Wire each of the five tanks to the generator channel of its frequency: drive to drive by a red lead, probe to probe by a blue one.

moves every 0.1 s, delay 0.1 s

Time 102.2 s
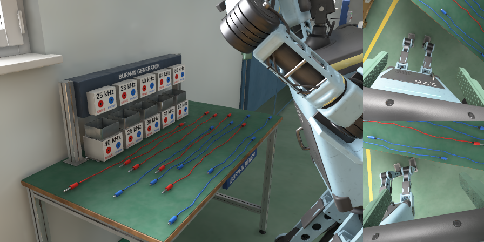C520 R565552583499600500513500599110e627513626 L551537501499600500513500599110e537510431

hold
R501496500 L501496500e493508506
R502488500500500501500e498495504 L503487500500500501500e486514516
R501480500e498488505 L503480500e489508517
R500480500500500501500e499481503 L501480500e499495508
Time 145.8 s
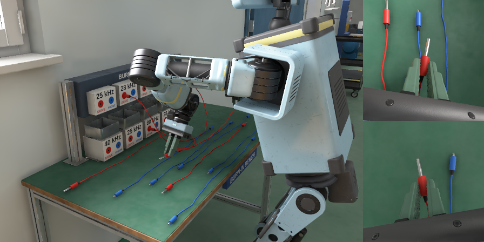C520 R578633681511587548597502474012e641553663 L488634530465587465429500570012e475545494

R508458486499487501500 L511471498500514500500
R500461483499487501500 L507476498500513499500
R489466480500487501500 L500481500500513500500
R476475476500488500500 L491490503500513500500
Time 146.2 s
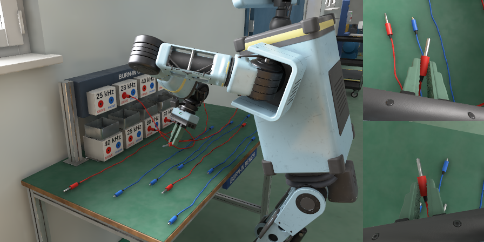C520 R580614673498588548600504497012e655551659 L492621529458587474448500585012e476534490

R465483473500488500500 L484498505500513500500
R458488471500487501500 L478504507500513500500
R455491469499486501500e456485512 L476505507500514500500
R454491469499487501500 L476506507500514500500
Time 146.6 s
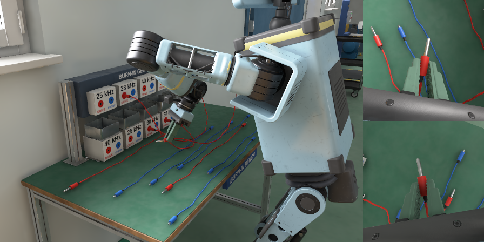C520 R567608663489588547599504514012e645548662 L486620531454587482463500593012e476533487

R454491469500487501500 L476506507500514500500e497505485
R454492468499487501500 L476505507500514500500e496511480
R454492468499486502500 L477506507500514500500e496515479
R455491469499486502500 L477506507501514500500e497515479
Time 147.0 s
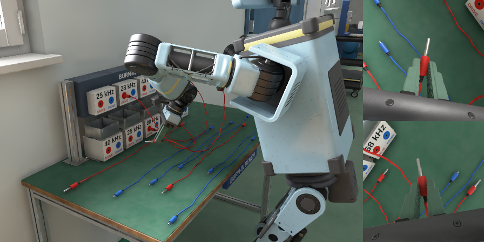C520 R547604649479588543594506533012e623542665 L476623534451587491484501599012e475535480

R455491469500487501500 L478507507500514500500e497510481
R455492468500487501500 L479507506500514500500
R454491468499487501500 L479508506500514500500e499509485
R455492469499487501500 L481511505501513500500e499514483
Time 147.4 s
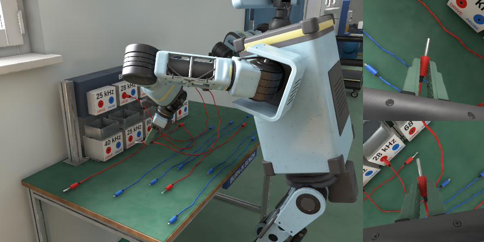C520 R525600633469587537584508554012e598537661 L465626537450587503507501600012e474541471

R454493468500487502500 L483513503501513500500e500513485
R454494468499487502500 L484514502500513500500e500509488
R454493468499487501500 L485515502500513499500e500512487
R455494469500487501500 L485516502500513499500e501516486
